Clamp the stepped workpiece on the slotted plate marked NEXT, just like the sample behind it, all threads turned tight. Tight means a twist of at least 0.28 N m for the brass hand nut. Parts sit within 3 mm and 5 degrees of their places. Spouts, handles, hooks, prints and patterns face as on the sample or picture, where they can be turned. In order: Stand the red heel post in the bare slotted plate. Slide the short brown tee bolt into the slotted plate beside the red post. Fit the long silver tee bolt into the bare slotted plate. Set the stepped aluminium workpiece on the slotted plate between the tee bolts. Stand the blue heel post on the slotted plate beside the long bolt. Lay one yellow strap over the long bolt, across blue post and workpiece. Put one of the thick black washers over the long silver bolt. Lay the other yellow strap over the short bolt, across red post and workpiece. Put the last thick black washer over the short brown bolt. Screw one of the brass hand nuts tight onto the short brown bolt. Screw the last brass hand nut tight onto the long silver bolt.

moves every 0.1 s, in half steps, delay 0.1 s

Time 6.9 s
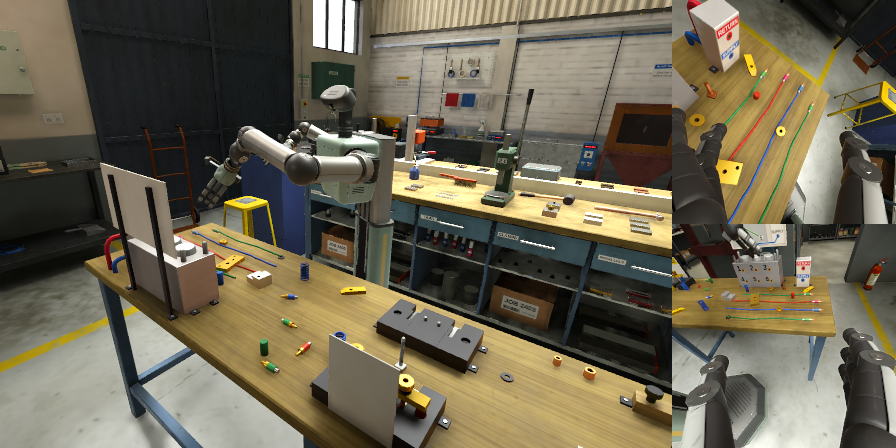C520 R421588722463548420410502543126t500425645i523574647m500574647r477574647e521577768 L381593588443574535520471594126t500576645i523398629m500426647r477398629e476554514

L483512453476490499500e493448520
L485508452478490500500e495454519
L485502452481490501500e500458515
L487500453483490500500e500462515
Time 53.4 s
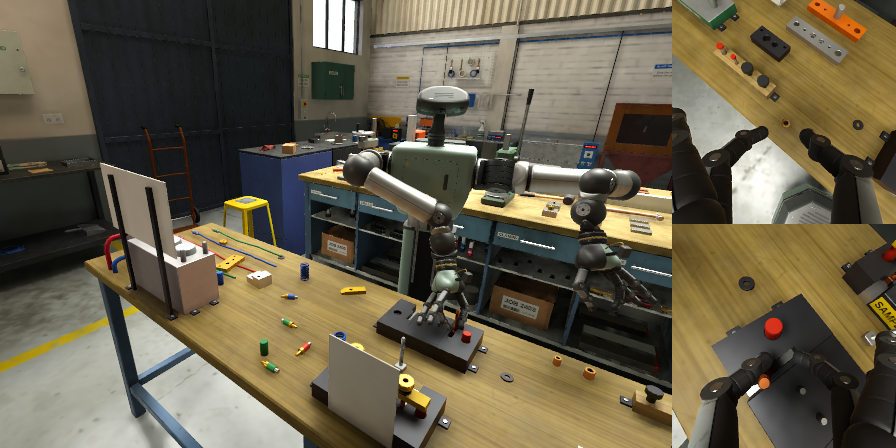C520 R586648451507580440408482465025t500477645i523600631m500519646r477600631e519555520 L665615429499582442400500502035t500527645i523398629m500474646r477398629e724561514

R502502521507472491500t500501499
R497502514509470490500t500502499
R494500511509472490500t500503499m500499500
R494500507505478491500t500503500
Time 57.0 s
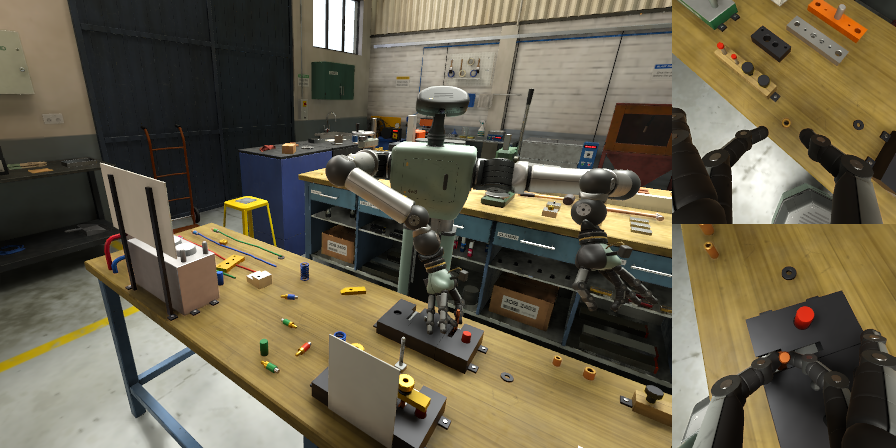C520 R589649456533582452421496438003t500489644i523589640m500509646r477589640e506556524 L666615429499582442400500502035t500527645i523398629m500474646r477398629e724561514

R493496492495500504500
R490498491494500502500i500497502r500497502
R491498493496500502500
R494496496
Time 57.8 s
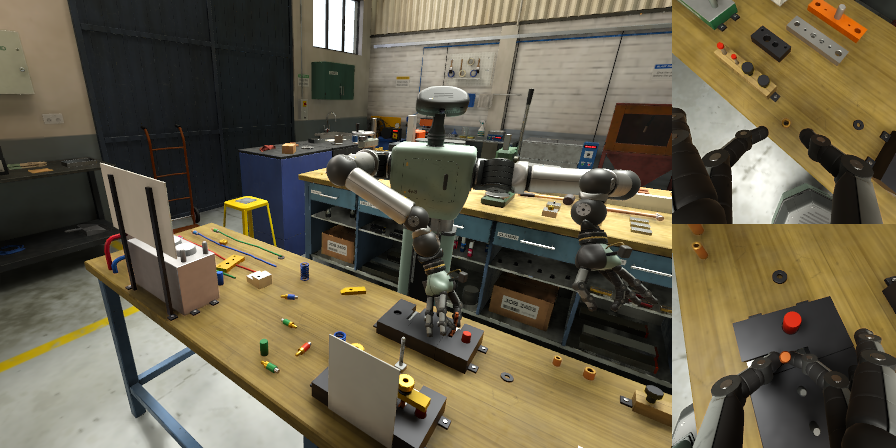C520 R587649453530581449422491439003t500489644i523584643m500509646r477584643e507556524 L666615429499582442400500502035t500527645i523398629m500474646r477398629e724561514

Ri500496502r500496502
R499496503i500495502r500495502
hold
hold
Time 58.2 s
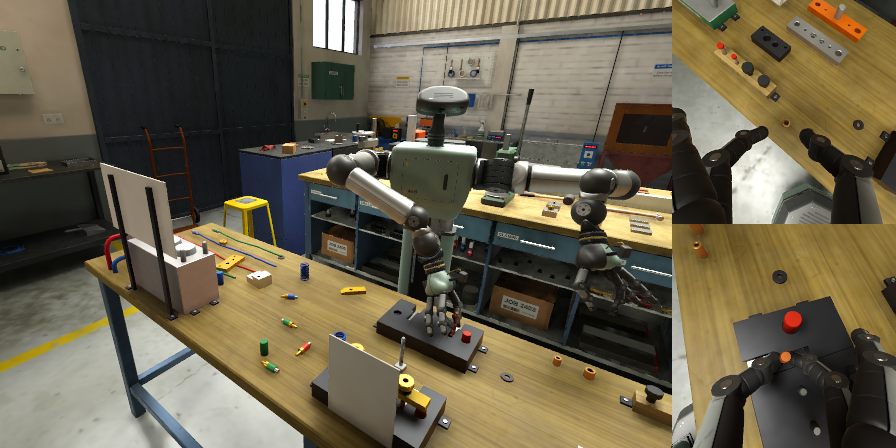C520 R587649453530581449422490439003t500489644i523579645m500509646r477579645e507556524 L666615429499582442400500502035t500527645i523398629m500474646r477398629e724561514

Ri500498501r500498501
R499494503
hold
hold
R494496496498500501500
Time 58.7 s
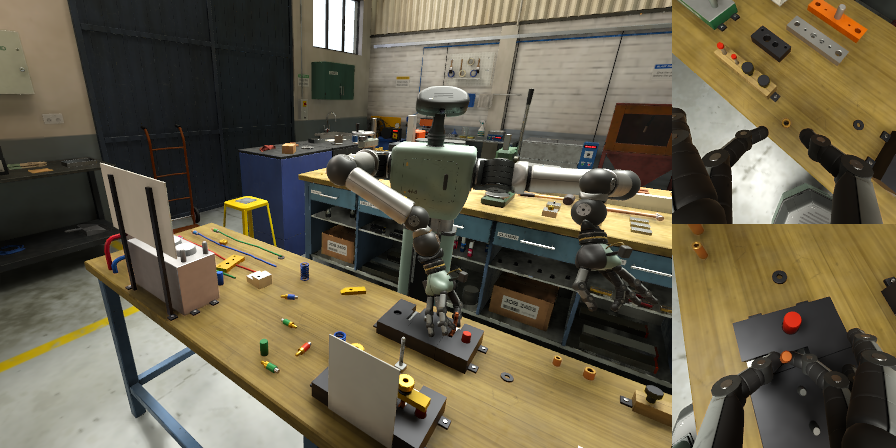C520 R587648453530581449422490439003t500489644i523577645m500509646r477577645e507556524 L666615429499582442400500502035t500527645i523398629m500474646r477398629e724561514

R489496489495500504500
R486496486493500505500
R487496488494500502500
R487496488496500502500
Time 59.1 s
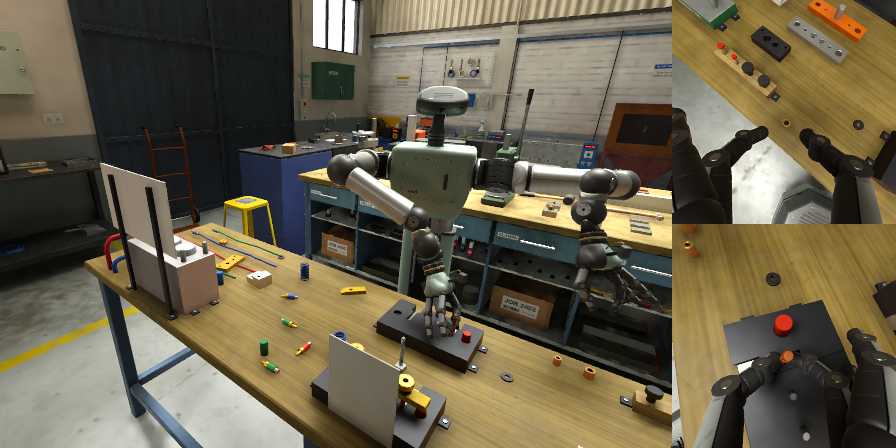C520 R585648450528580447422487439003t500489644i523577645m500509646r477577645e507556524 L666615429499582442400500502035t500527645i523398629m500474646r477398629e724561514

R490496491
R494496496
hold
hold
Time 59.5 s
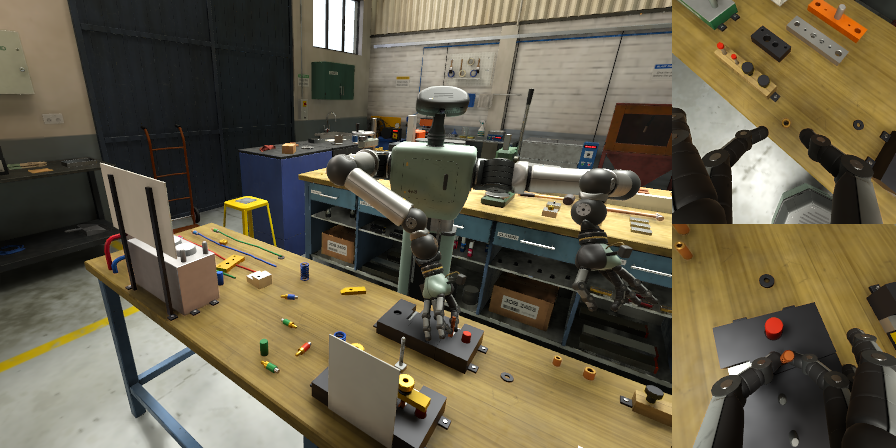C520 R583648448528579446422486439003t500489644i523577645m500510646r477577645e507556524 L666615429499582442400500502035t500527645i523398629m500474646r477398629e724561514

Rt500514493m500477488
Rt500505498m500492497
Rt500499500m500501500
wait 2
Rt500499499m500500499
Rt500497499m500502499
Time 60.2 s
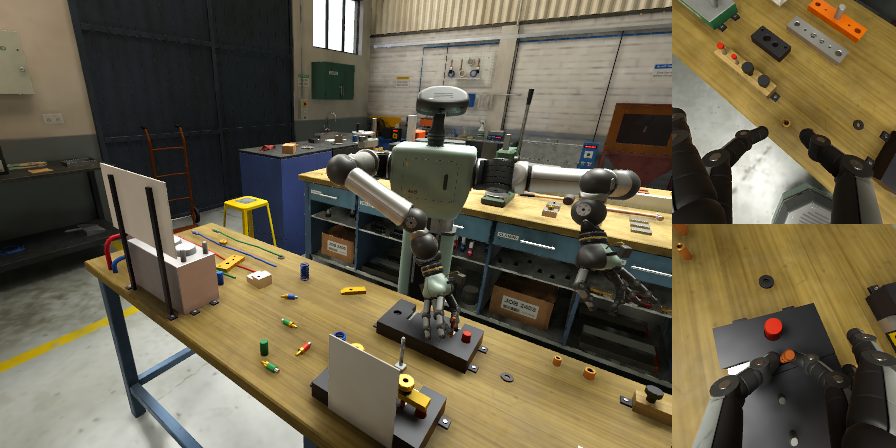C520 R583648448528579446422486439007t500487645i523577645m500512647r477577645e507556524 L666615429499582442400500502035t500527645i523398629m500474646r477398629e724561514

Rt500493500i500508496m500507500r500508496
Rt500491500i500514492m500508500r500514492
Rt500494501i500517490r500517490
Ri500513491m500502500r500513491
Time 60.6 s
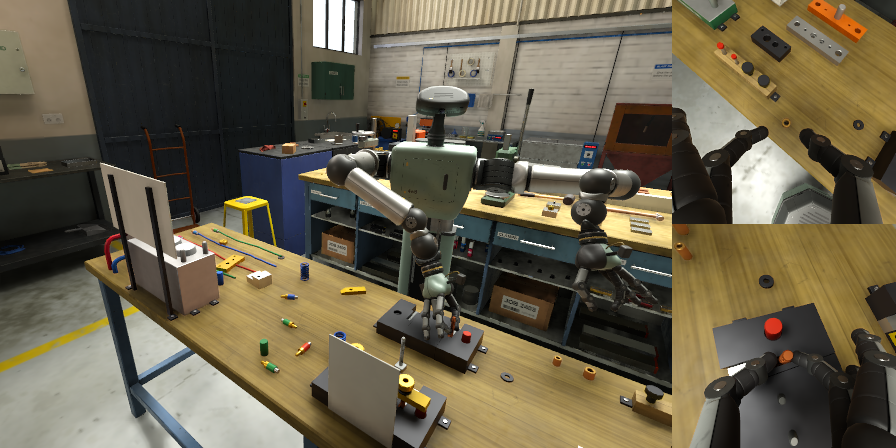C520 R583648448528579446422486439015t500483644i523581644m500516646r477581644e507556524 L666615429499582442400500502035t500527645i523398629m500474646r477398629e724561514

Ri500511492r500511492
R499494503i500508494r500508494
R499480503
R497460503500502500500t500501500i500503497r500503497
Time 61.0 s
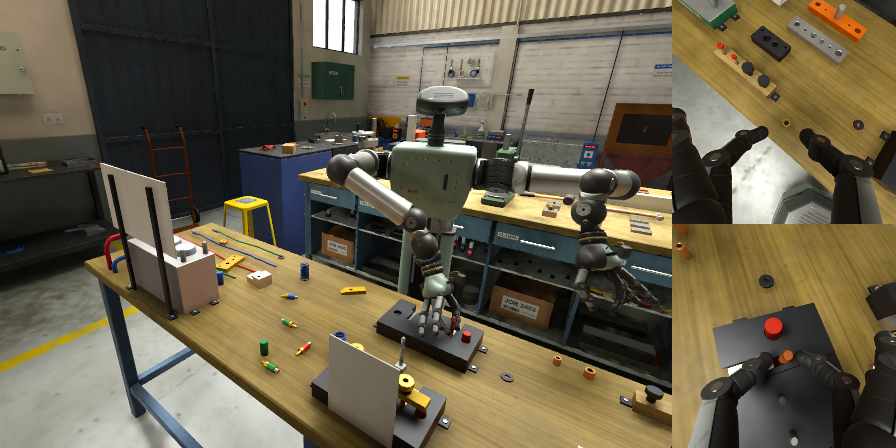C520 R583648448528579446422486439023t500478645i523599632m500519646r477599632e507556524 L666615429499582442400500502035t500527645i523398629m500474646r477398629e724561514

R487434499500506500500
R474416493499512498500
R452428487501522497500
R433446478502532495500r500501500
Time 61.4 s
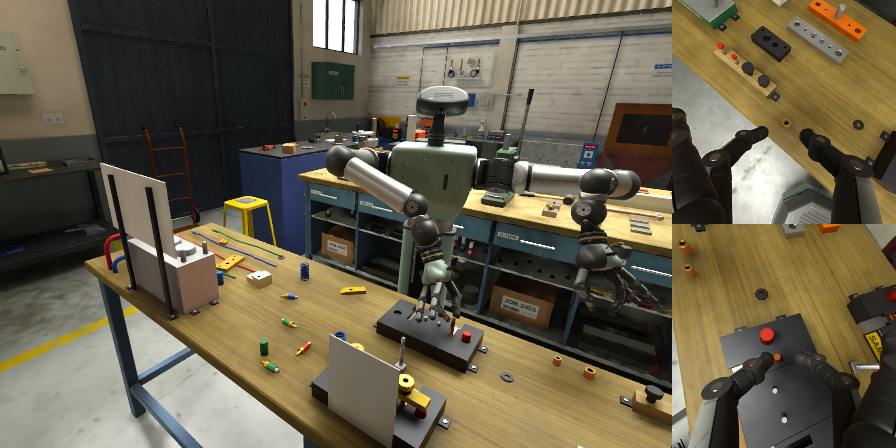C520 R580635447526579444419486443022t500479645i523602629m500519646r477602629e504548526 L666615429499582442400500502035t500527645i523398629m500474646r477398629e724561514

R424468473502536495500
R421484472500536496500
R421492472500536496500
R424492473500536496500
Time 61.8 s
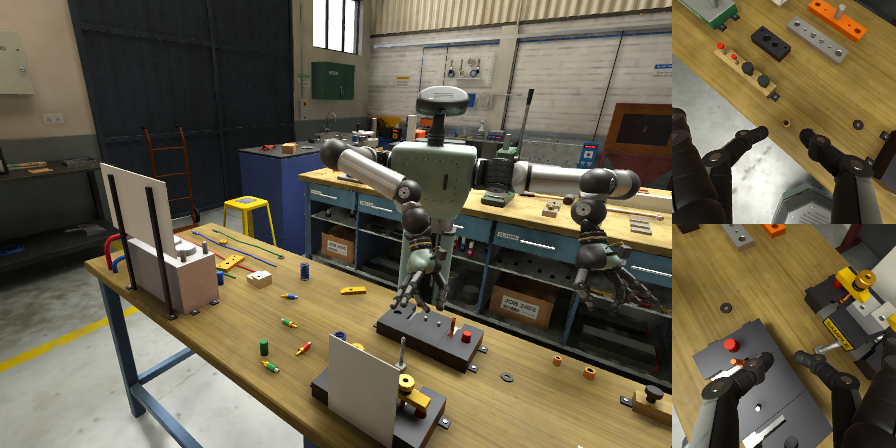C520 R564627441513579440407490465022t500479645i523602629m500519646r477603629e500544529 L666615429499582442400500502035t500527645i523398629m500474646r477398629e724561514

R430490477501532497500
R438494480501528497500
R457504485501522497500
R474514493502514499500
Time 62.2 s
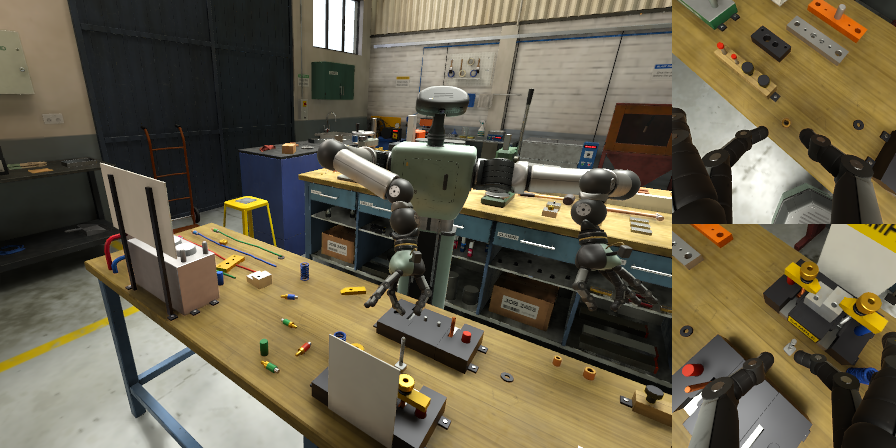C520 R549626435501580439401493489022t500479645i523602629m500519646r477603629e499545530 L666615429499582442400500502035t500527645i523398629m500474646r477398629e724561514

R487516499500506500500
R494514502
R499510503
R499506503
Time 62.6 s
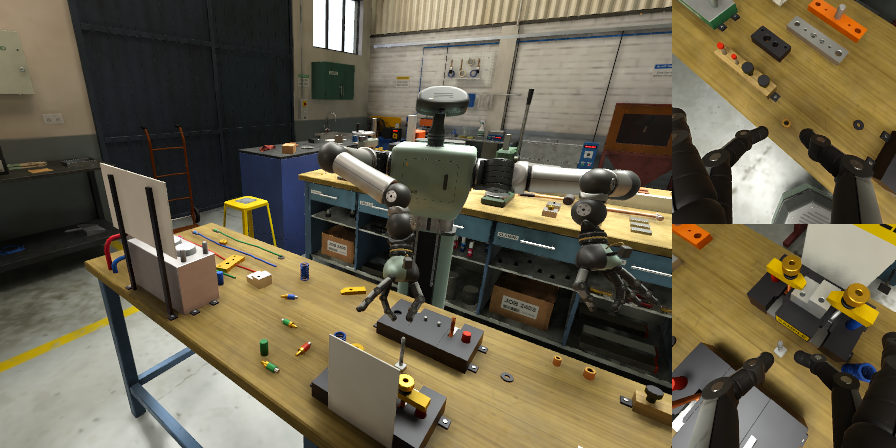C520 R545630433497580440400493496022t500479645i523602629m500519646r477603629e499547529 L666615429499582442400500502035t500527645i523398629m500474646r477398629e724561514

hold
hold
hold
R501512497
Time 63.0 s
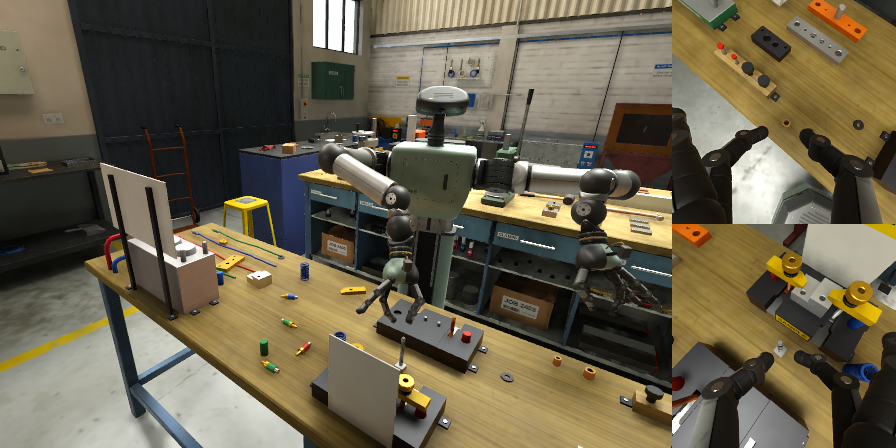C520 R545631433497580440400493495022t500479645i523602629m500519646r477603629e499548529 L666615429499582442400500502035t500527645i523398629m500474646r477398629e724561514

R503528490500498500500
R504542488
R505546485500498500500
R503544486
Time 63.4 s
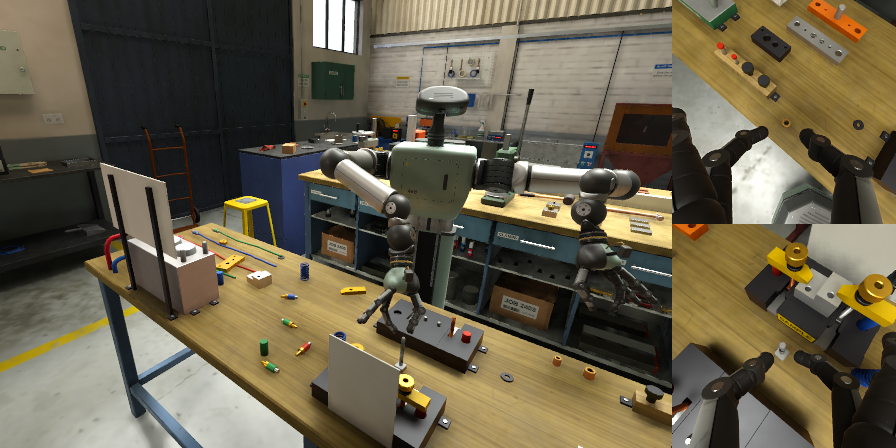C520 R546638430498580440400493494022t500479645i523602629m500519646r477603629e501552527 L666615429499582442400500502035t500527645i523398629m500474646r477398629e724561514

R503538490
R499536492
R499534492
R498530496
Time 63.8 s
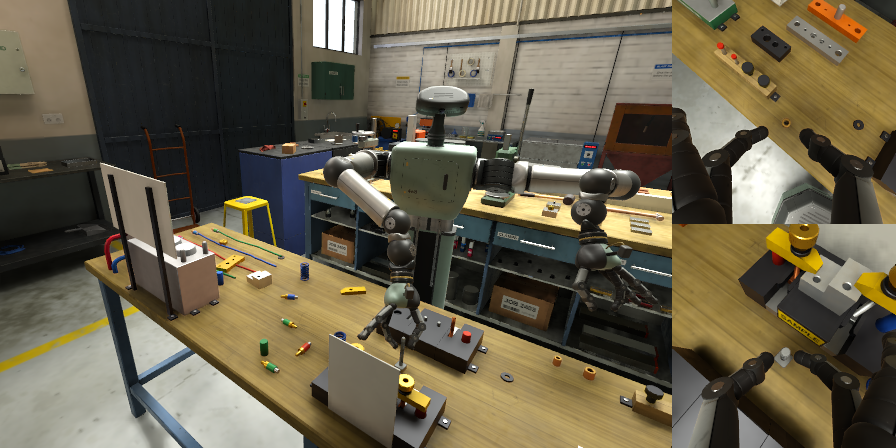C520 R546647427498580440400493494022t500479645i523602629m500519646r477603629e504558525 L666615429499582442400500502035t500527645i523398629m500474646r477398629e724561514

R500522500
R498510501
hold
hold
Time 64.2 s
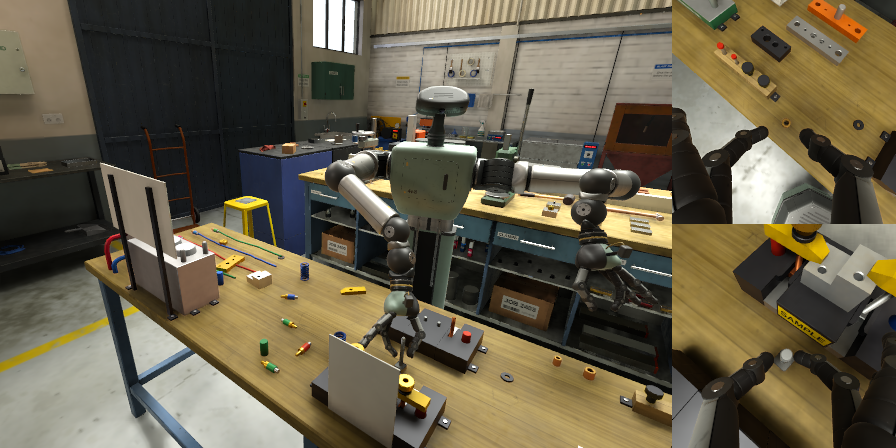C520 R546651427498580440400493494022t500479645i523602629m500519646r477603629e505561524 L666615429499582442400500502035t500527645i523398629m500474646r477398629e724561514

Rt500502500m500499500
Rt500505500m500496500
Rm500496500
Rt500505500m500496500
Rt500505500m500496500
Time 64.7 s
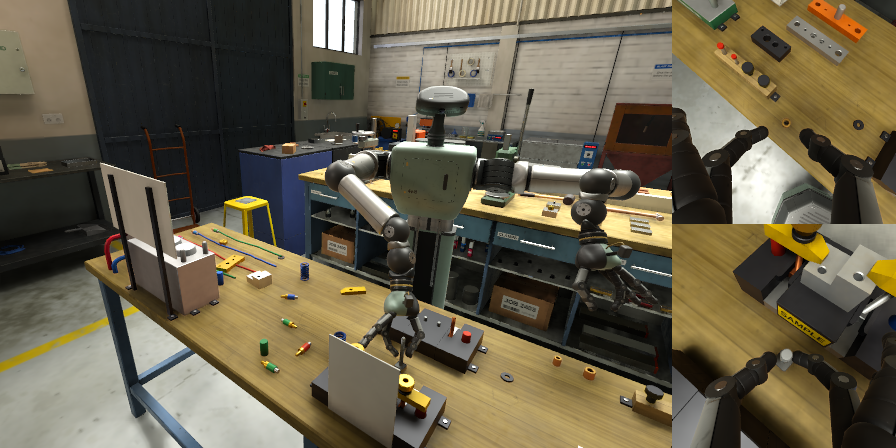C520 R546651427498580440400493494015t500483645i523602629m500516646r477603629e505561524 L666615429499582442400500502035t500527645i523398629m500474646r477398629e724561514

Rt500505500m500496500
Rt500505500m500496500
Rt500505500m500495500
Rt500501500m500499500
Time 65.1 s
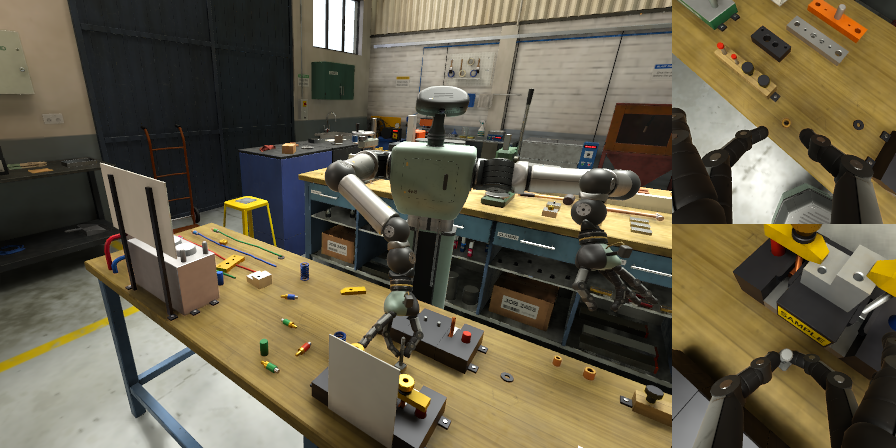C520 R546651427498580440400493494007t500488645i523602629m500512647r477603629e505561524 L666615429499582442400500502035t500527645i523398629m500474646r477398629e724561514

Rt500507496i500499501m500487494r500498501
Rt500515492i500497503m500476487r500495504
Rt500520489i500495504m500470482r500494505
Rt500519490i500494505m500471483r500494505
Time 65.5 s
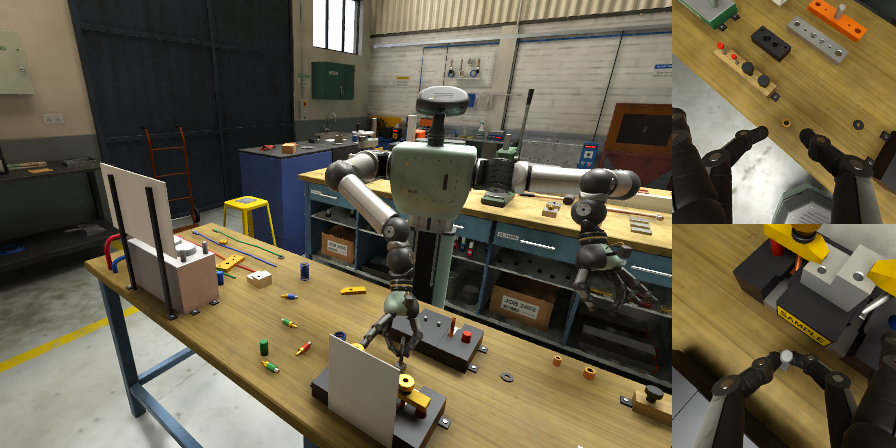C520 R546651427498580440400493494003t500489644i523601630m500510646r477599632e505561524 L666615429499582442400500502035t500527645i523398629m500474646r477398629e724561514

Ri500494505r500494505
Ri500494505r500493505
Ri500493504r500493505
Ri500493504r500493504
